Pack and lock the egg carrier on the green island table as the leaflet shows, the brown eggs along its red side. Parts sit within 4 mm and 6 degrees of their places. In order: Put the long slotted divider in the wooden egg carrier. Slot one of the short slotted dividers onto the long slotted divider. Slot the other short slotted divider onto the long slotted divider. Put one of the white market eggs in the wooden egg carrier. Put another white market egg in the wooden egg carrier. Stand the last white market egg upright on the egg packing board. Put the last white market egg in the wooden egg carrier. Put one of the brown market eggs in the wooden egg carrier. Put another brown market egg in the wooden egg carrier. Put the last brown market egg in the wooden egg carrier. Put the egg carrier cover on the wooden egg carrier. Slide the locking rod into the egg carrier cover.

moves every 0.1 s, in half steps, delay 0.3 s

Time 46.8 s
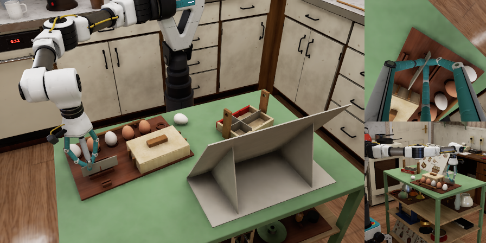C537 R420669421500600500454500589000t500495699i503504699m496504698e394596508

R595428541501468502500e518476490
R611454544501462502500
R619472550502460499500
R622484551502458499500
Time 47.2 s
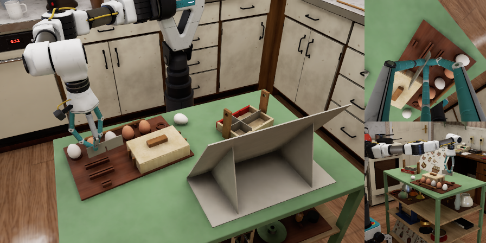C537 R429652425500600500444500583000t500495699i503504699m496504698e395590508

R622488551502458499500
R622488551500458500500
R622488551499458498500
R622488551501458497500
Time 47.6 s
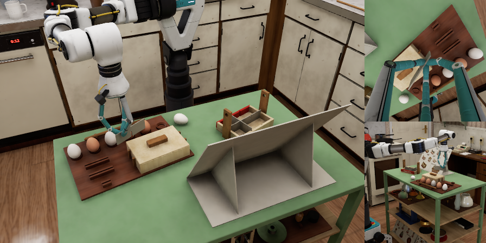C537 R450647433499600500425500567000t500495699i503504699m496504698e398587506

R622490551502458499500e551488475
R623488551502458499500
R623488551500458500500
R622488551500458500500
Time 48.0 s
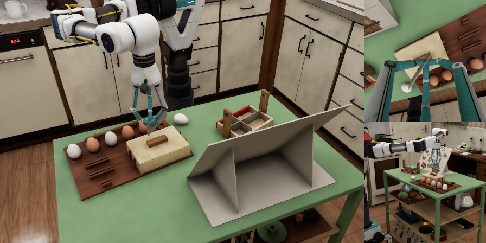C537 R472645442500600500411500545000t500495699i503504699m496504698e405586502

R621490549499458498500
R621488549501458497500
R621488549501458497500
R622488551500458500500e587484483
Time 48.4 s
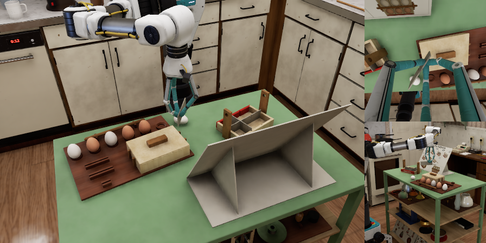C537 R494644450499600500402499520000t500495699i503504699m496504698e417583497

R623488551500458500500e590488486
R623488551499458498500e593486489
R622490551499458498500e598498490
R621490549499458498500e601498495
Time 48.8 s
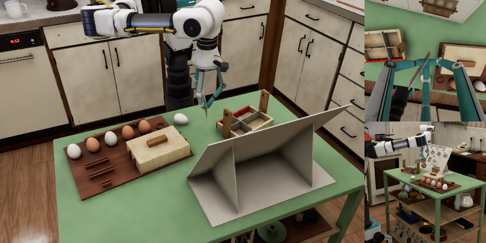C537 R515642459500600500400500493000t500495699i503504699m496504698e432581493

R622490551500458500500e608496501
R620500552500458500500
R615520549499460498500
R599552542499466498500
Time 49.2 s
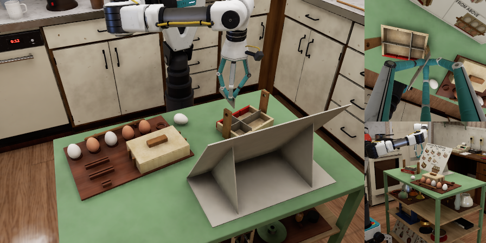C537 R537641467500600500405500467000t500495699i503504699m496504698e450579491

R580578533499472498500
R552594523499482498500
R528594514499490498500
R511574507
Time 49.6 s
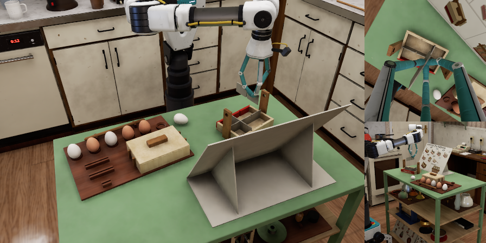C537 R557646476500600500416500446000t500495699i503504699m496504698e468580493

R504548505
R501524504
hold
hold
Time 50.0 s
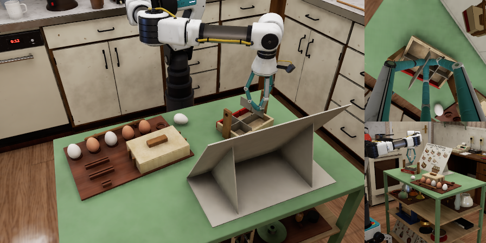C537 R562663478500600500419500441000t500495699i503504699m496504698e474589492

R501496502498500501500
hold
R501498502
R500504500503500501500
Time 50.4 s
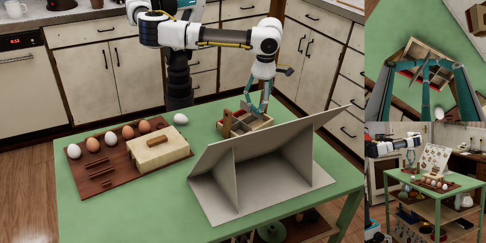C537 R562664478500600500419500441000t500495699i503504699m496504698e474590492

R500512500
R500516500
R501516502
R501512502
